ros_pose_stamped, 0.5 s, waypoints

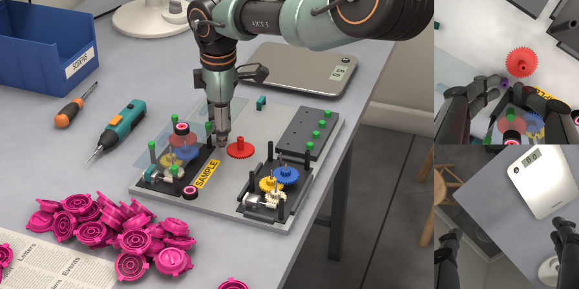R 622 -18 216, 0 0 -100, 0 100 0, 126, tips 0 -75 146, 12 74 147, -12 74 147. L 421 394 41, 6 -3 -100, -86 50 -7, 18, tips 0 18 146, 12 -17 146, -12 -17 147. Base. Camera -415 923 735, 69 -43 -59, -55 -83 -4
right_pose: {position: {x: 0.6218, y: -0.0176, z: 0.2162}, orientation: {x: 0.000, y: -1.000, z: 0.001, w: 0.001}}
right_gripper: {position: 0.1261}
right_thumb: {thumb_x: 0.0000, thumb_y: -0.0749, thumb_z: 0.1456}
right_index: {index_x: 0.0115, index_y: 0.0736, index_z: 0.1467}
right_middle: {middle_x: -0.0115, middle_y: 0.0736, middle_z: 0.1467}
left_pose: {position: {x: 0.4206, y: 0.3944, z: 0.0414}, orientation: {x: -0.500, y: 0.865, z: -0.029, w: 0.018}}
left_gripper: {position: 0.0177}
left_thumb: {thumb_x: 0.0000, thumb_y: 0.0181, thumb_z: 0.1460}
left_index: {index_x: 0.0115, index_y: -0.0166, index_z: 0.1464}
left_middle: {middle_x: -0.0115, middle_y: -0.0169, middle_z: 0.1467}
base: {forward: 0.0000, left: 0.0000, turn_left: 0.000}

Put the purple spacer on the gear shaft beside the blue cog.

right_pose: {position: {x: 0.6223, y: -0.0177, z: 0.2159}, orientation: {x: 0.000, y: -1.000, z: 0.001, w: 0.001}}
left_pose: {position: {x: 0.4257, y: 0.3979, z: 0.0333}, orientation: {x: -0.499, y: 0.866, z: -0.028, w: 0.019}}
left_gripper: {position: 0.0176}
left_index: {index_x: 0.0115, index_y: -0.0167, index_z: 0.1464}
left_middle: {middle_x: -0.0115, middle_y: -0.0170, middle_z: 0.1467}
base: {forward: 0.0001, left: 0.0000, turn_left: 0.000}
